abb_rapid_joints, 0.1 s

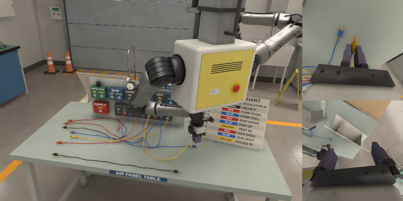R joints 8 114 8 127 119 -88 37, 326 -402 525, 0 0 -100, 0 -100 0, 94. L joints 46 3 -119 125 34 -89 34, 94 -46 88, -2 -10 -99, -99 12 0, 13. Torso joints 524. Base. Camera -764 652 828, 82 -39 -43, -42 -91 3
T_ROB_R: MoveAbsJ [8.2,114.2,8.3,126.9,119.2,-88.4,36.6], vmax, fine, tool0;
T_ROB_R: g_MoveTo 94.0;
T_ROB_L: MoveAbsJ [45.8,3.3,-119.4,124.9,34.1,-89.5,34.4], vmax, fine, tool0;
T_ROB_L: g_MoveTo 13.1;
Set_torso [523.6];
Set_base [0.0,0.0,0.0];

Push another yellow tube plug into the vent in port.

T_ROB_R: MoveAbsJ [8.1,114.3,8.3,126.9,119.2,-88.4,36.6], vmax, fine, tool0;
T_ROB_L: MoveAbsJ [49.2,8.1,-113.8,128.9,37.7,-91.0,36.8], vmax, fine, tool0;
T_ROB_L: g_MoveTo 0.1;
Set_base [0.1,0.0,0.0];
